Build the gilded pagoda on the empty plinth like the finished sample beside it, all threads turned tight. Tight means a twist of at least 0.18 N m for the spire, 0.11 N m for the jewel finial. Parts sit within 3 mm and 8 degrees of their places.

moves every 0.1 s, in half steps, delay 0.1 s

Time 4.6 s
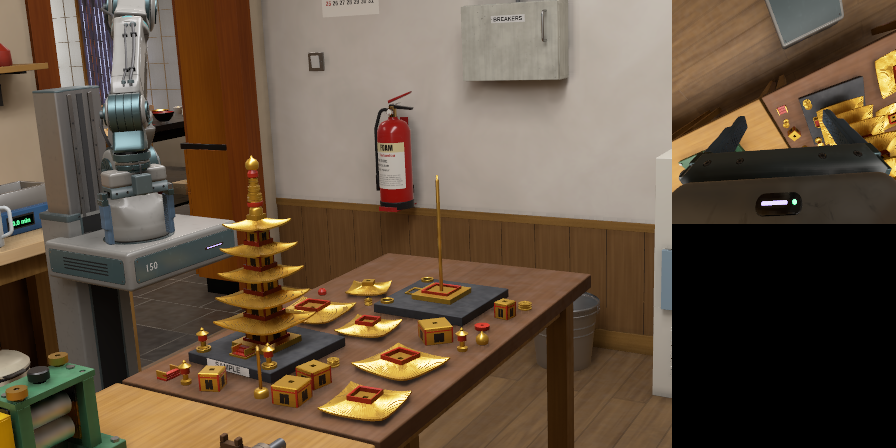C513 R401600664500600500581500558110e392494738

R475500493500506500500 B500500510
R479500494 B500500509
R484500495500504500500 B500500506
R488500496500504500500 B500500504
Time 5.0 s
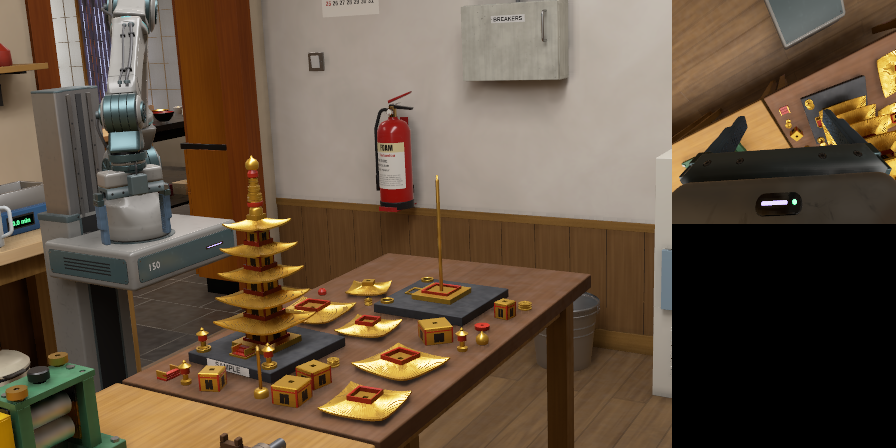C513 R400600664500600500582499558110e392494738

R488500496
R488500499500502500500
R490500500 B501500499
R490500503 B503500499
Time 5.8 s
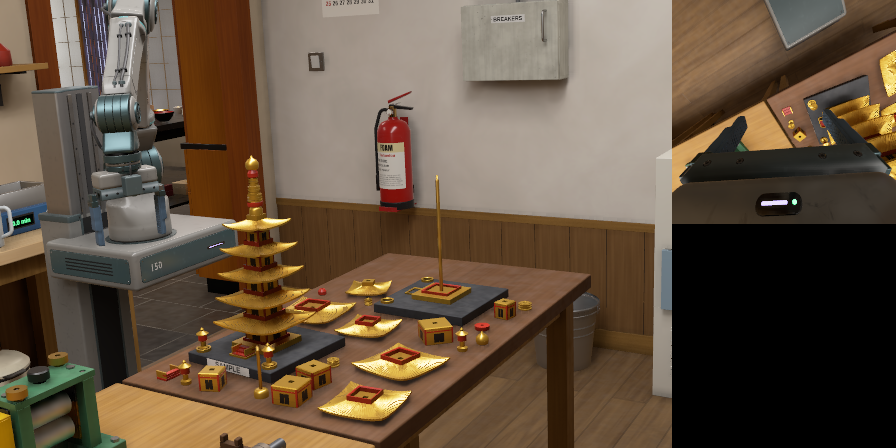C513 R397600663501600500583499556110e393493737

R487500507 B507500500
R485498509 B508500500
R487500510 B509500500
R484500511 B510500500
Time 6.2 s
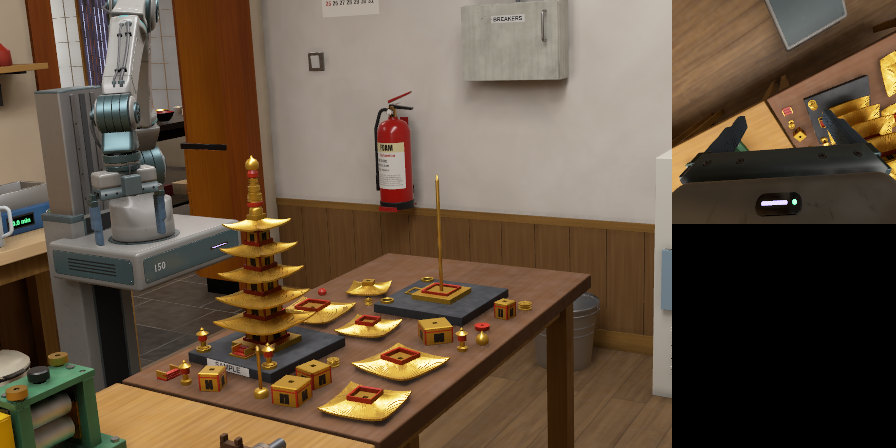C513 R397600663501600500583499556110e394493737

R483500512 B511500500
R482500514 B512500500
R479500514 B513500500
R476500514 B513500500
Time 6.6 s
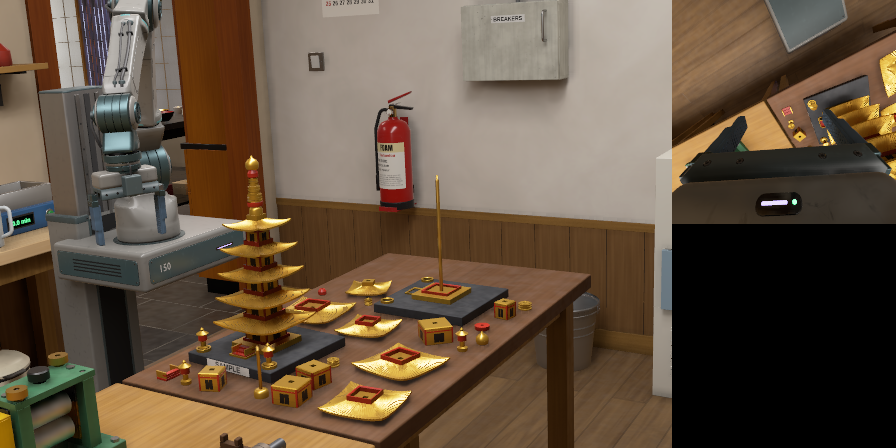C513 R397600663501600500583499556110e396492737

R476500514 B513500500
R477500517 B514500499
R477500517 B515500499
R474500518 B516500500
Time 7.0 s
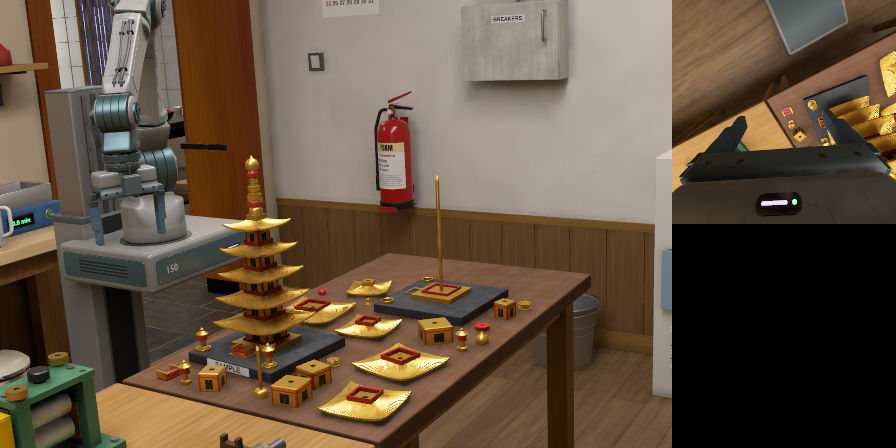C513 R397600664501600500583499556110e398491736

R474500518 B516500500
R473500519 B517500500
R473500519 B517500500
R471498518 B517500500
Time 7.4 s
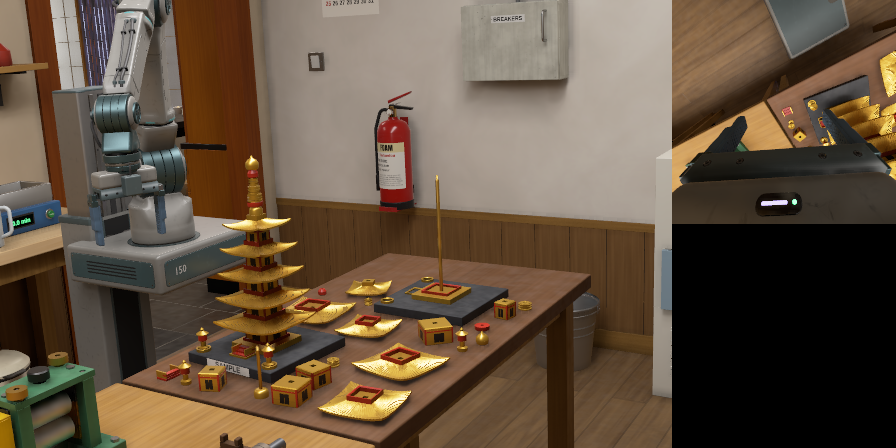C513 R397600663501600500583499556110e401490735

R470500520 B517500500
R469500521 B518500500
R471500521 B518500500
R471500521 B518500500
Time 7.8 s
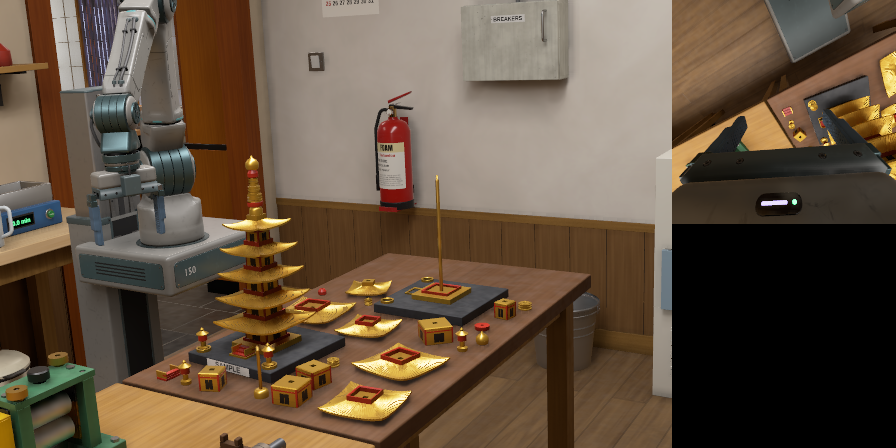C513 R397600664501600500583499556110e404489734

R470500520 B518500500
R469500521 B519500500
R470500520 B519500500
R471500521 B518500500
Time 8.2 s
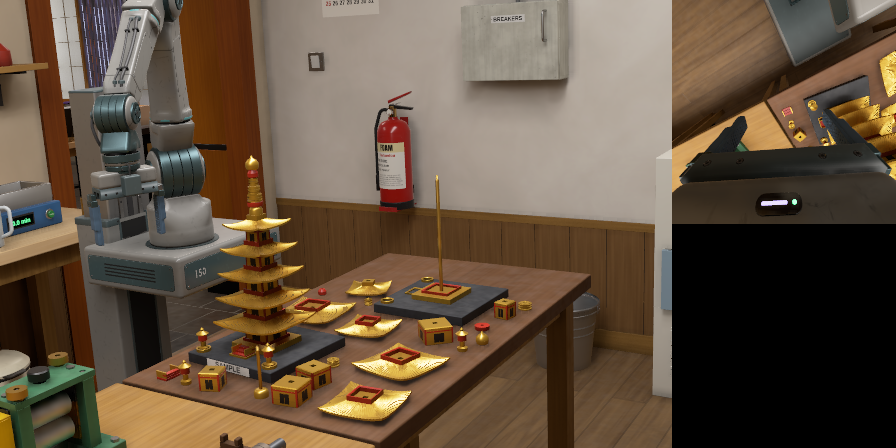C513 R397600663501600500583499556110e408488733

R471500521 B518500500
R469500521 B518500500
R470500520 B518500500
R473500519 B517500500
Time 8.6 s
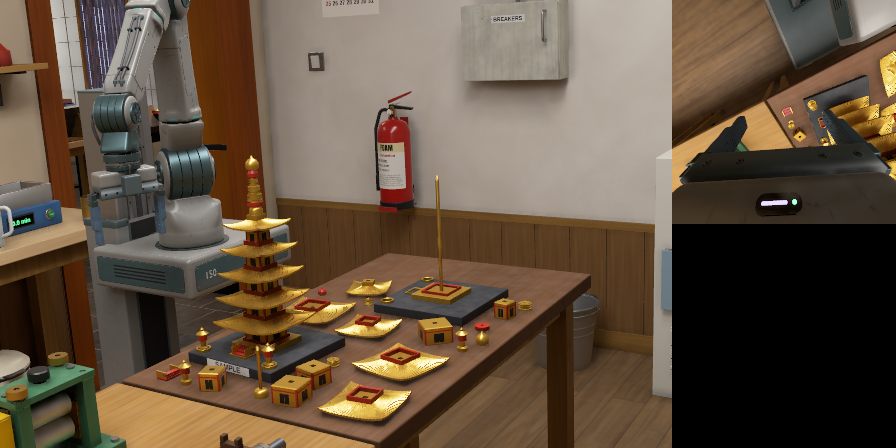C513 R397600663501600500583499556110e412488732

R471500521 B517500500
R473500519 B517500500
R474500518 B516500500
R474500518 B516500500
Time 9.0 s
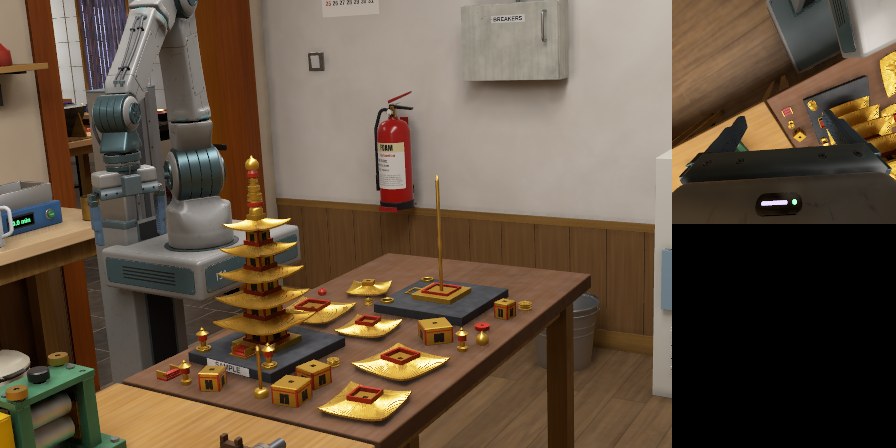C513 R397600664501600500583499556110e415487731

R474500518 B515500500
R475500516 B515500500
R478500516 B514500500
R478500516 B513500500
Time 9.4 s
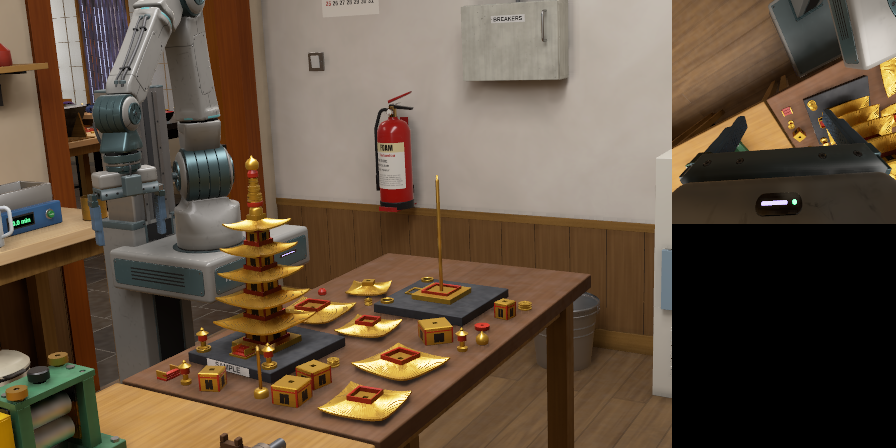C513 R397600664501600500583499556110e419487730

R479500514 B512500499
R480500513 B512500499
R481500511 B512500500
R483500512 B511500500
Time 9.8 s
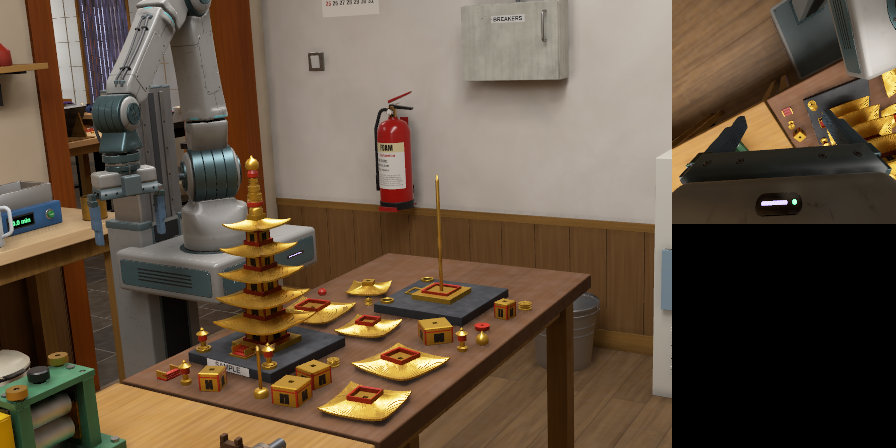C513 R397600664501600500583499556110e422487728

R484500511 B509500500
R484500511 B508500500
R487500507 B508500500
R490500507 B507500500
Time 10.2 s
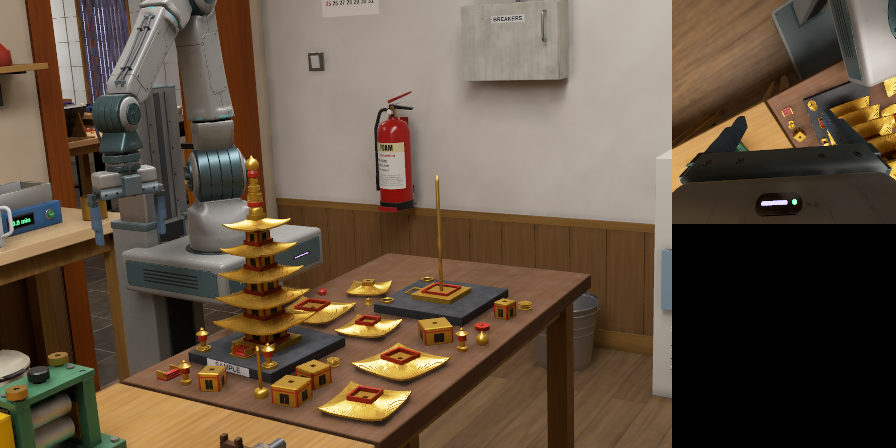C513 R396600664501600500583499556110e425487727

R492500507 B506500500
R492500507 B505500500
R492500504 B504500500
R496500502 B503500500
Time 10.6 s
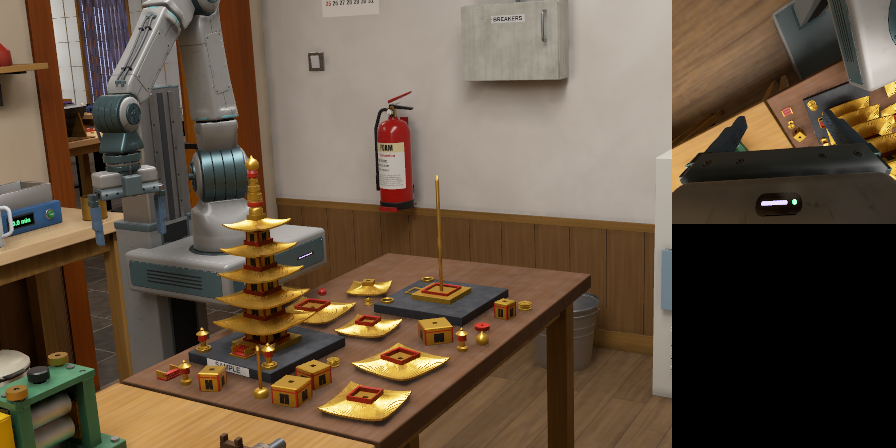C513 R397600664501600500583499556110e426487727

R496500502
hold
hold
hold
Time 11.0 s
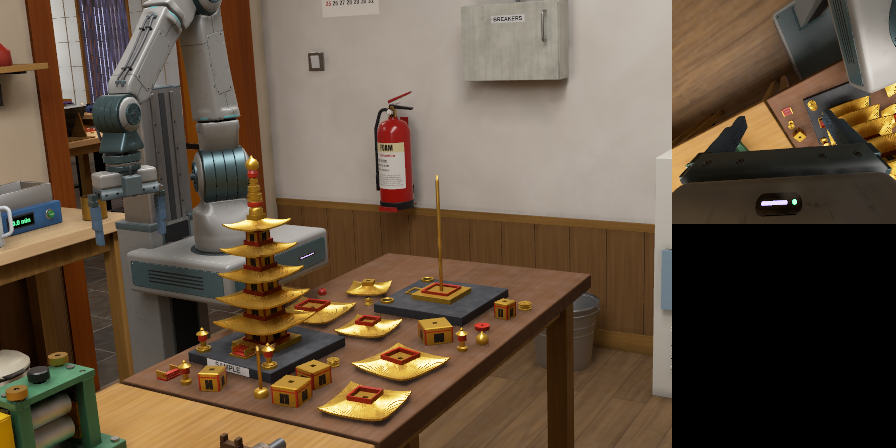C513 R397600664500600500583499556110e427487726

R512498484497492498488
R527498465492484497460
R546510437490470493469
R559532420487462490486
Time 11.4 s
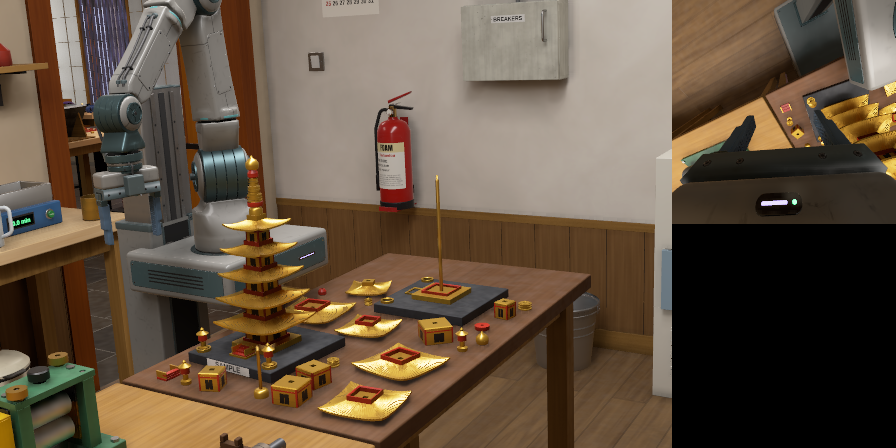C513 R400600659502600497579500562067e428487723

R556572424490466490500
R540606448493476492500
R521630473495486496500
R507638488
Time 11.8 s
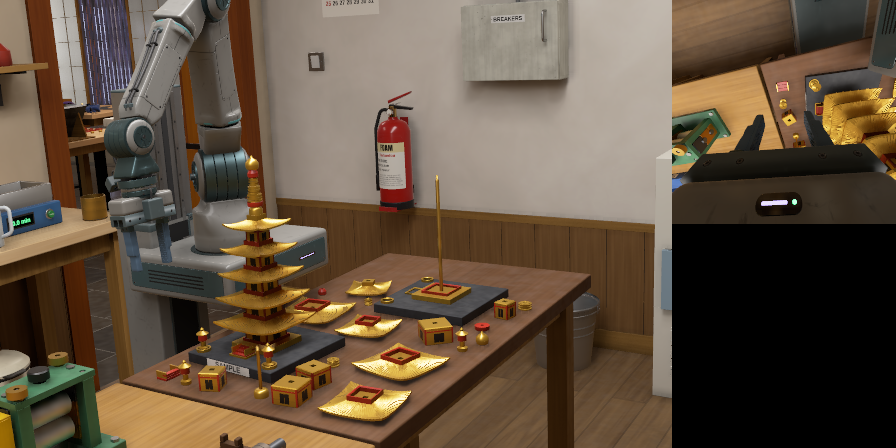C513 R411616645510599493563499578056e435493697

R501638496498496499500
R501630498
R502602501
R502568501
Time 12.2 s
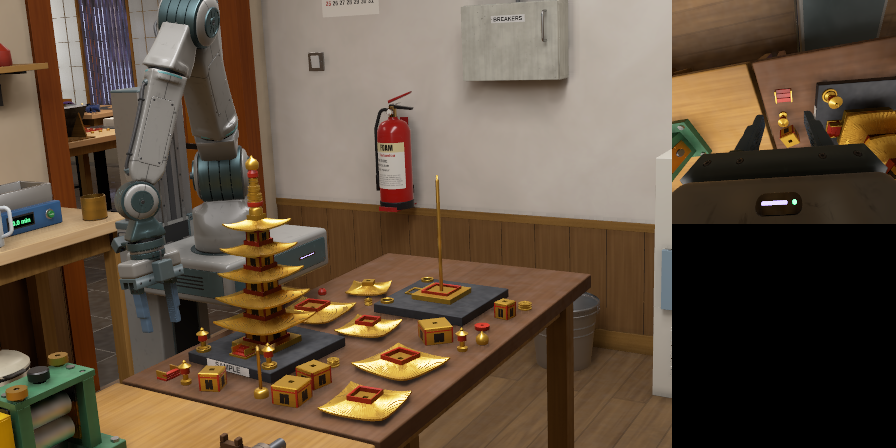C513 R411644644511599492561500579056e426506674

R502532501
hold
hold
hold
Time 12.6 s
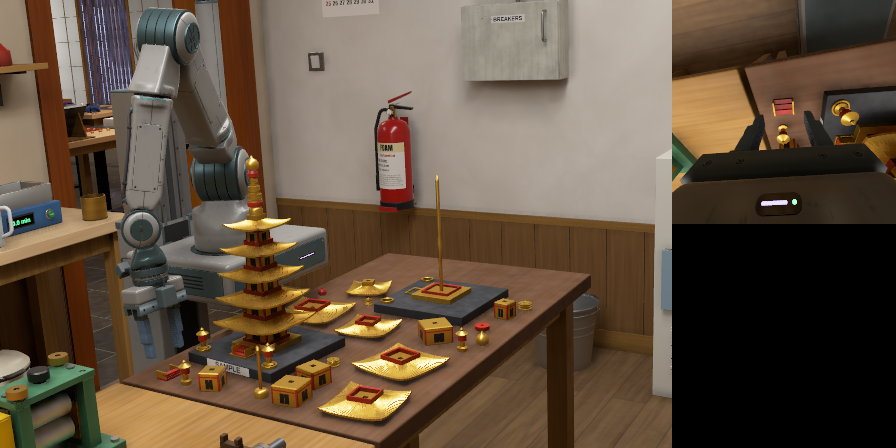C513 R412650644511599492561500579056e422508672

R502522497
R504542495
R502550497
R501542498
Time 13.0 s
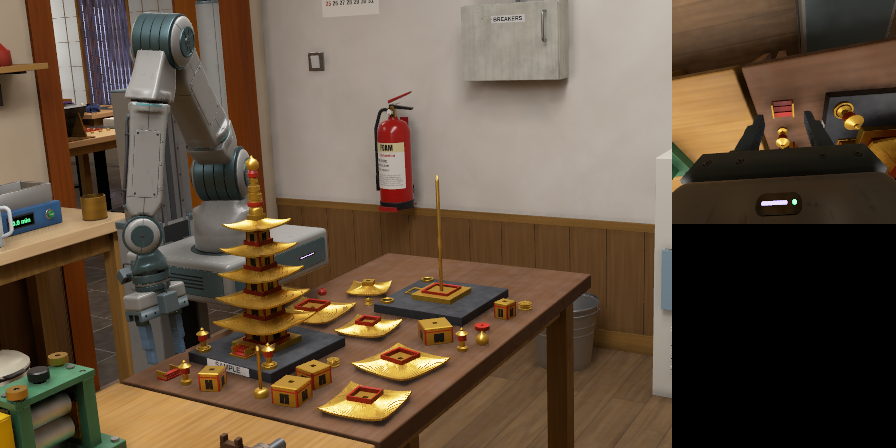C513 R412656643511599492561500579056e416513667

R502526501
hold
hold
R501498498500500500487
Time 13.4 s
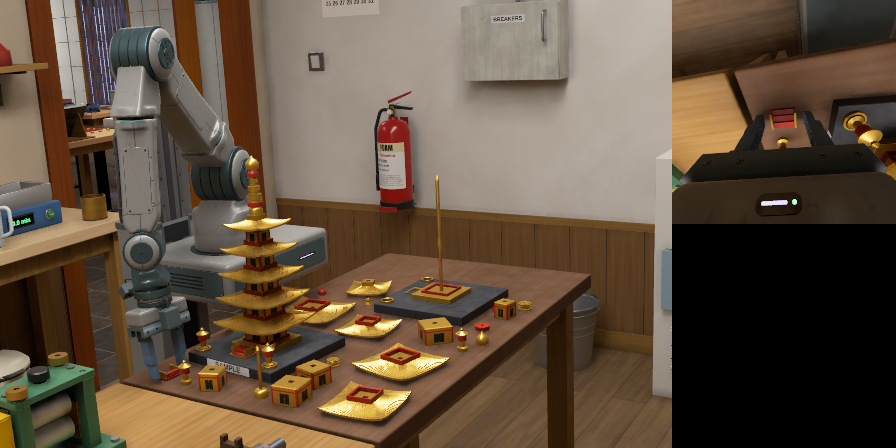C513 R412660643511599491561500579056e411516666

R500500500
R500500500
hold
hold
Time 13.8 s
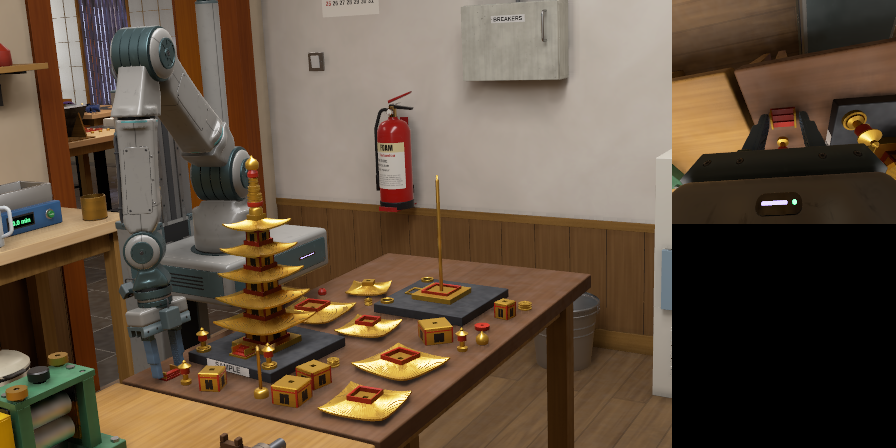C513 R412660643511599491561500579043e411516666

R500500500500500500460
R500500500500500500460
R500500500500500500490
R500500500500500500490
R500500500500500500490
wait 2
R500480500
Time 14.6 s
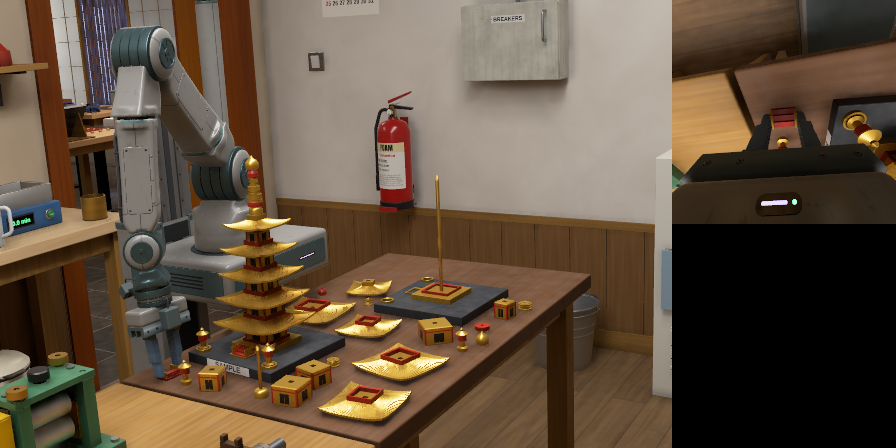C513 R412660643511599492561500579036e411516666

R503456500
R511422506
R519398515
R525378520
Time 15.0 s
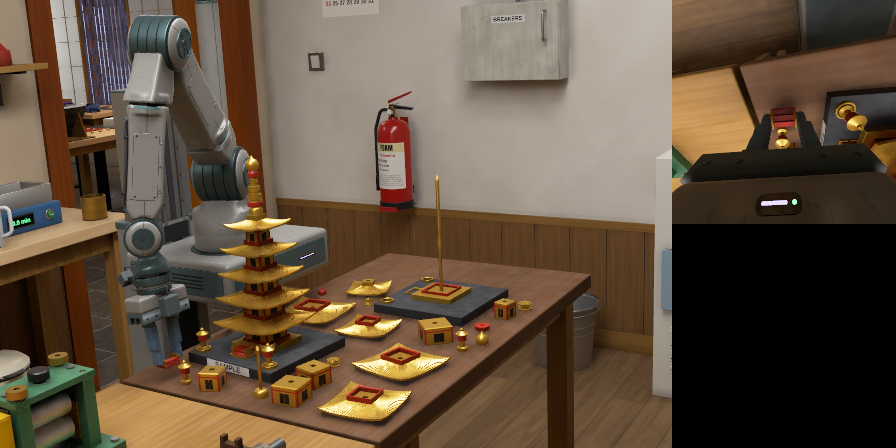C513 R414649644511599491561500579036e426505675

R531370522500500500500
R533366523
R534366524501498498500
R533366523
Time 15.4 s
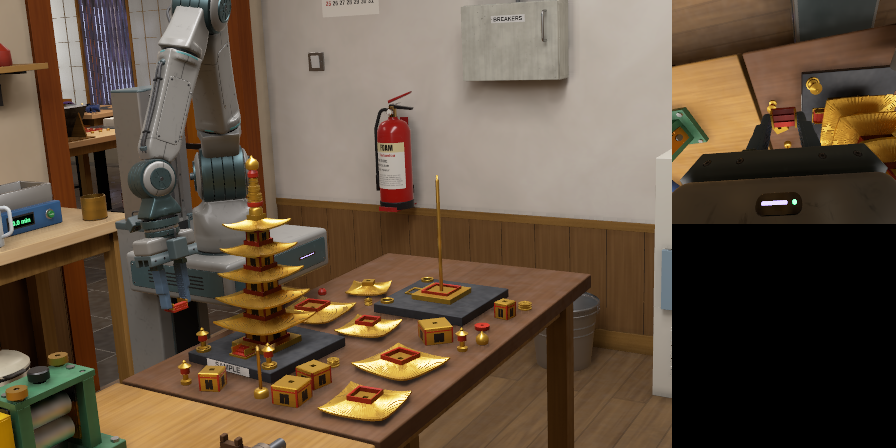C513 R420622649511599491561500579036e436491705

R531366522
R531366522500500500500
R531366522
R531366522
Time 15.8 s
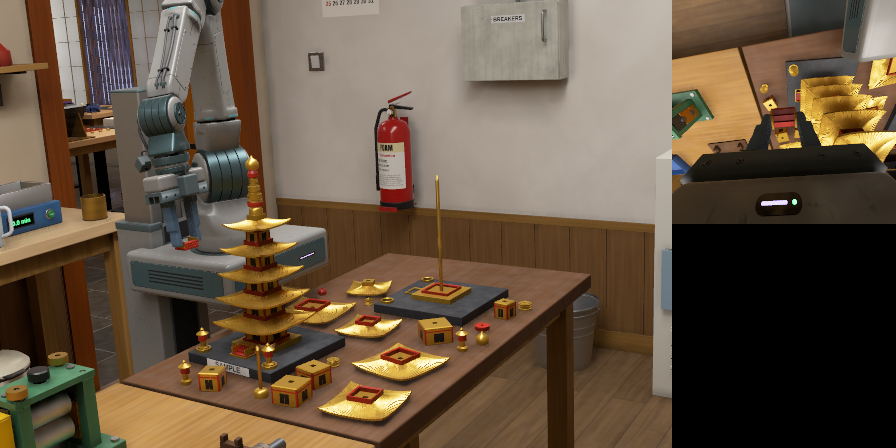C513 R426594654511599491561500580036e423487735

R534366521
R544370529
R556378538
R575402553
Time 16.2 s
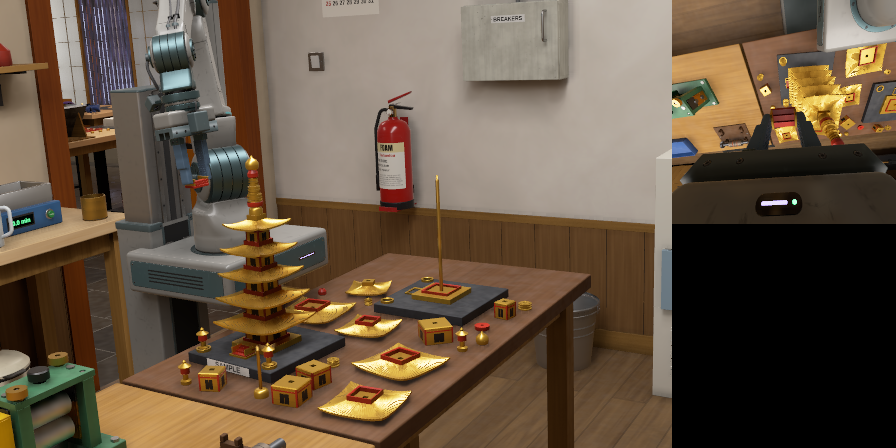C513 R434567659511599491561500579036e416491752

R596430566
R611462575501498498500
R616484579
R618496583501498498500
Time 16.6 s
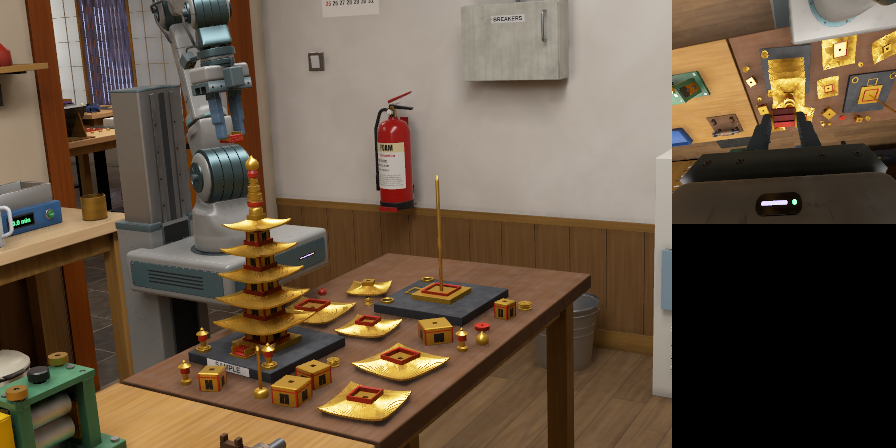C513 R453555674511599491561500580036e412494760

R618498583e503504515
R619500584501496498500
R619502584
R619502584
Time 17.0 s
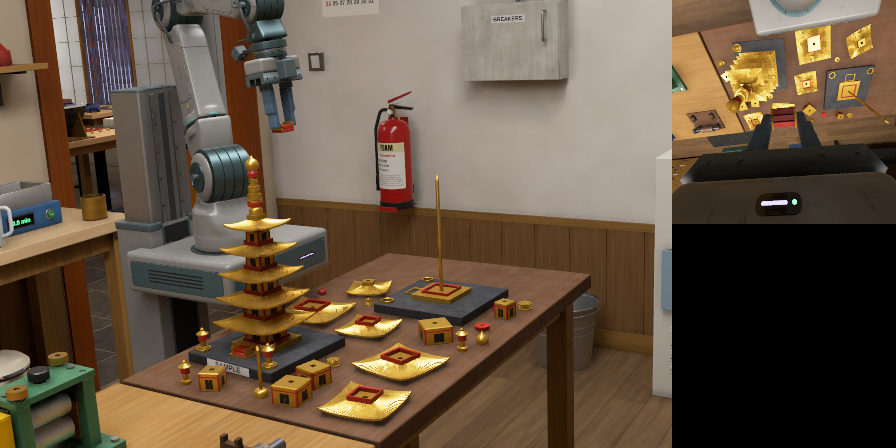C513 R476554691511599491559501580036e412494762

R618506583
R615526581501498498500
R608550576
R592582564501498498500
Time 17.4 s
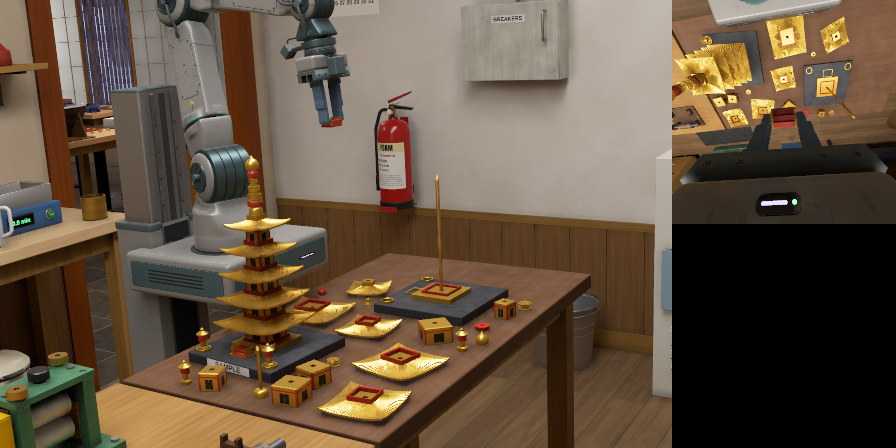C513 R499558707510599491559501581036e418491756

R574608552
R555624540
R544632531
R538636526501498498500
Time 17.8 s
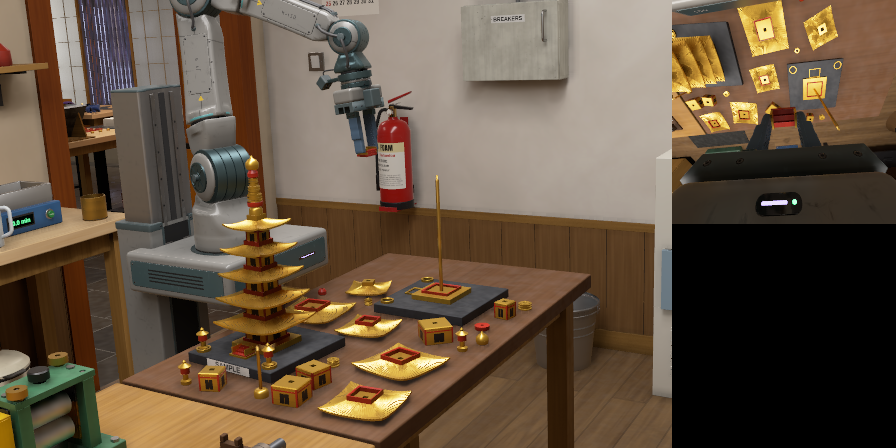C513 R513579717510599491559501581036e430488744

R536638525
R536636528
R537636531502498497500
R538636532
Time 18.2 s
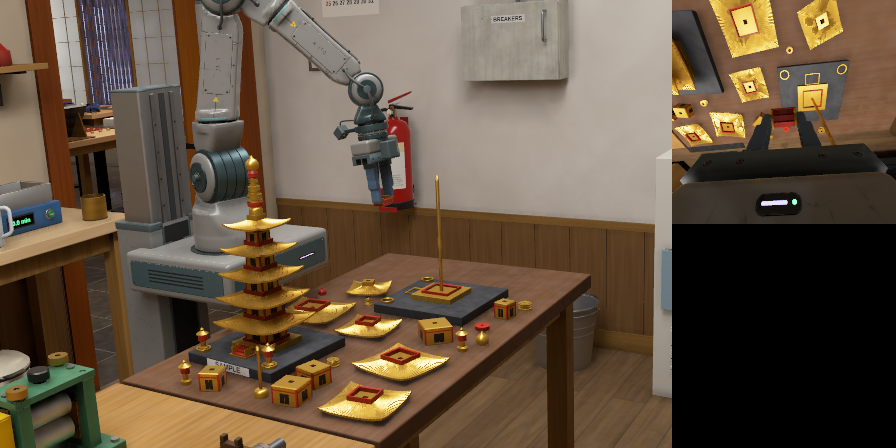C513 R520607721510599491559501581036e453490719

R536636532504498498500
R536634532
R531626529
R524600524
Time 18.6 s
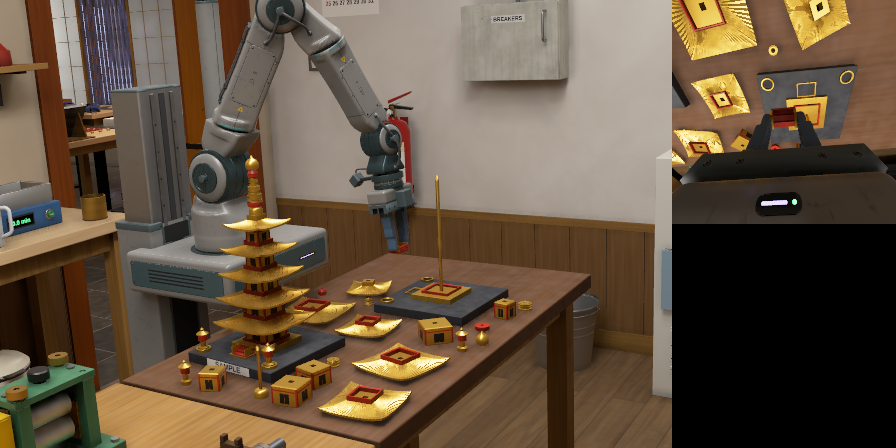C513 R527634727511599491558500581036e482502715

R515568517e568544520
R507536508e535526507
Re513510503
R500502503
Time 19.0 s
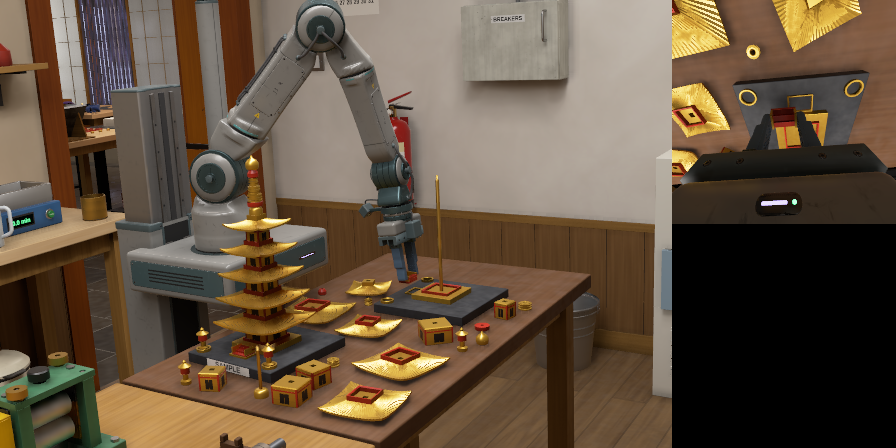C513 R530647729512599492558500581036e491508718

hold
R500502503
R508508509
R515514519
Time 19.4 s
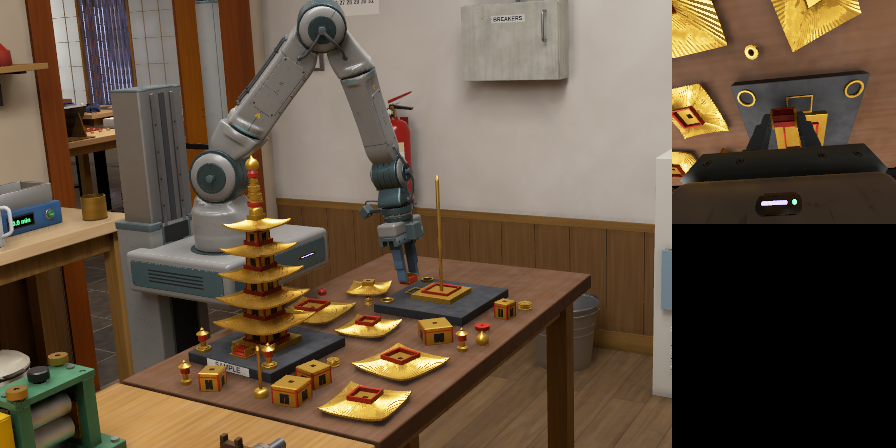C513 R530647730512599492558500581036e492509718

R520520526500498500500
R518524526
R512520517
R505516506
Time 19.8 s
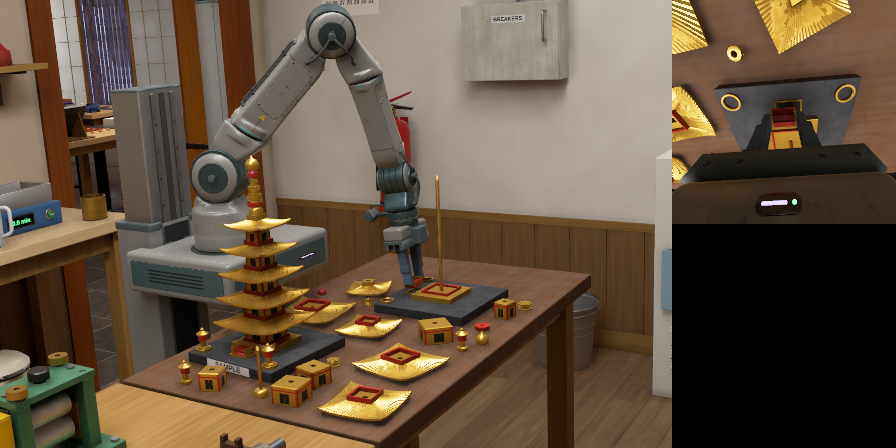C513 R534651735512599492557500582036e497513722

R500514500
R498516499
R500512500
hold
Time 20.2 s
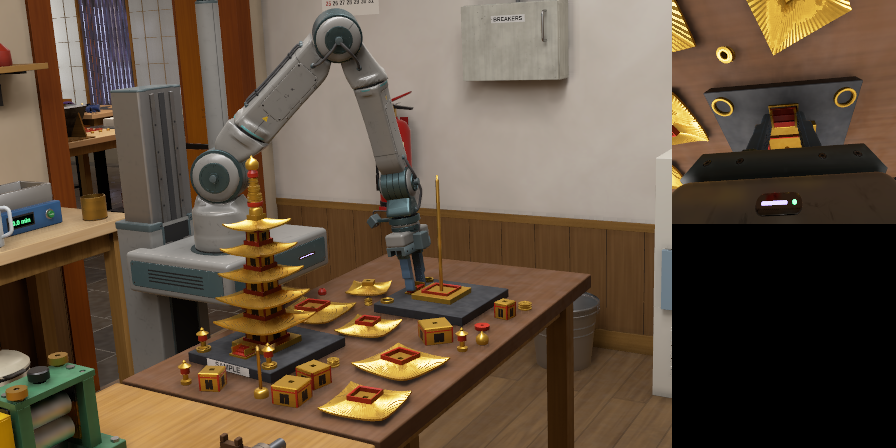C513 R534655735512599492557500582036e499514724

hold
R500502500500500500521
hold
hold
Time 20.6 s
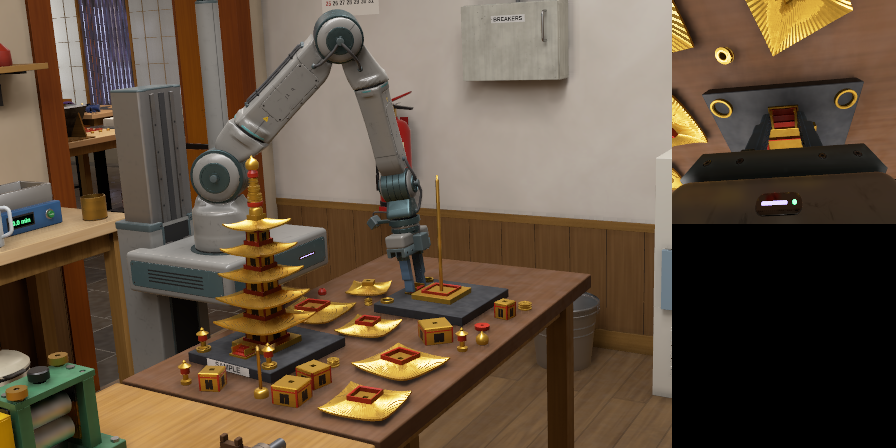C513 R534655735512599492557500582057e499515724

hold
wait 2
R500478497
R496454495
R487418487500502503500
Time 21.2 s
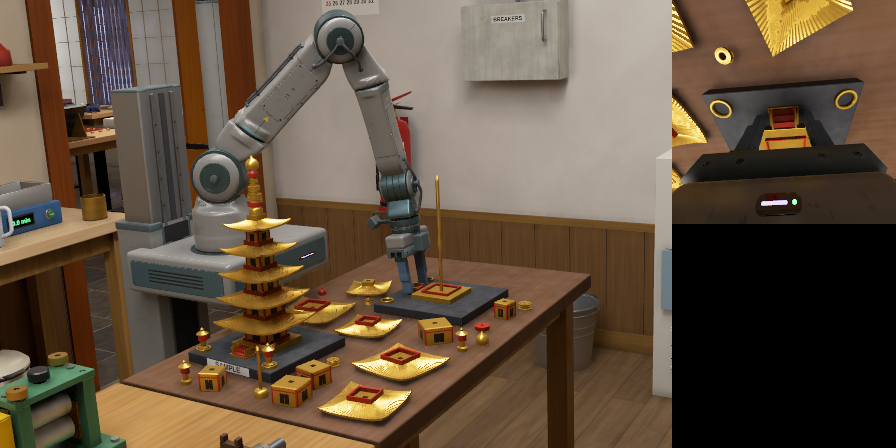C513 R534652735512599492557500582057e496512721

R477390480500504503500
R471372472502504501500
R468368470503504502500
R468370470502504504500
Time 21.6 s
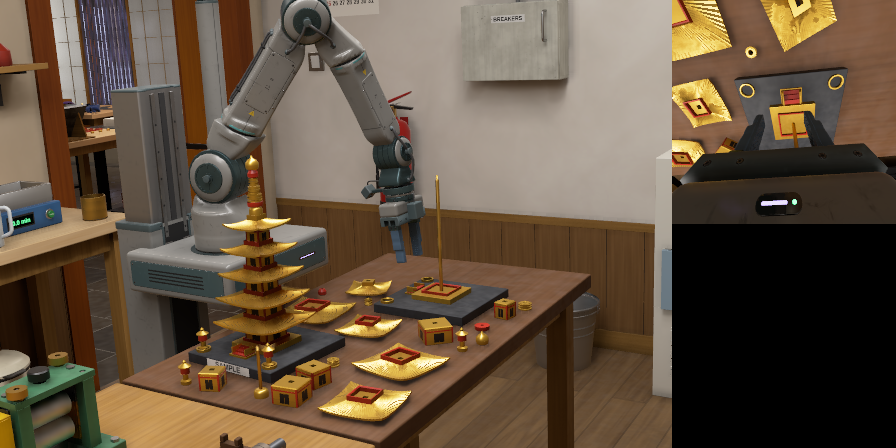C513 R529629731511599493559500581057e473498713

R470370470502504504497
R469368471500506503500
R468368470502506504500
R468368473502504504500
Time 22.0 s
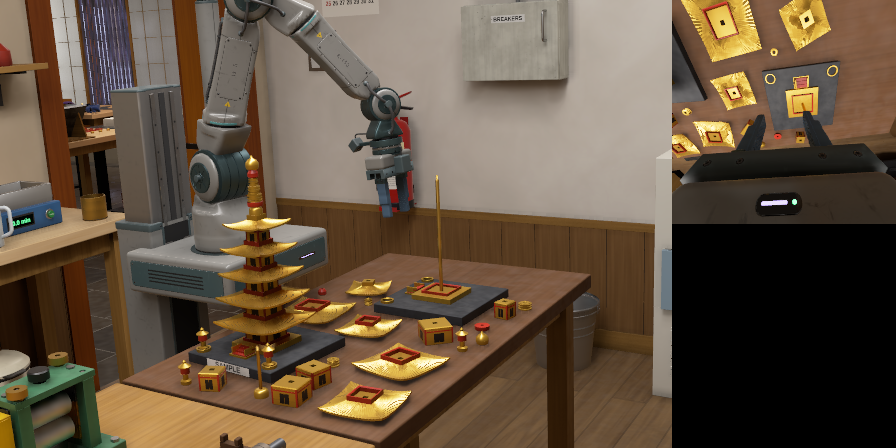C513 R523602725509599493562500578054e446488725

R471368472502504504500
R469366471502504504500
R464368468502506504500
R451380455504508505500e457512565
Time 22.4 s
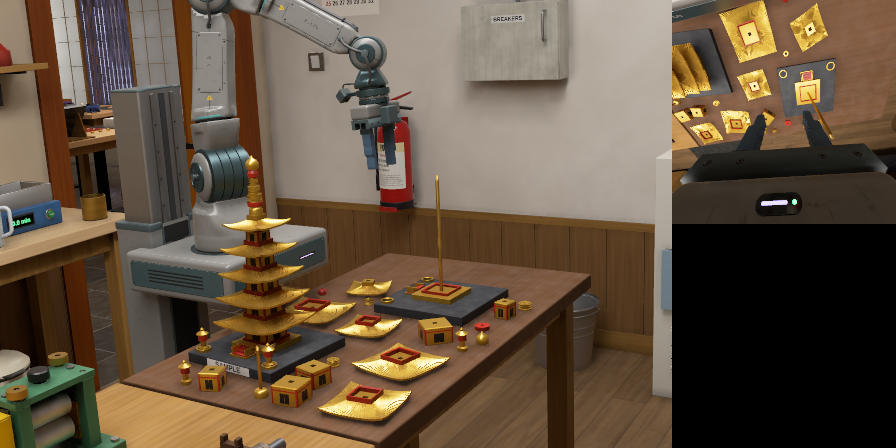C513 R516575719506600495564500577054e431488745

R435396440505508506497e468512551
R417426424505510506500
R405454414507514508500
R397478408508516509500
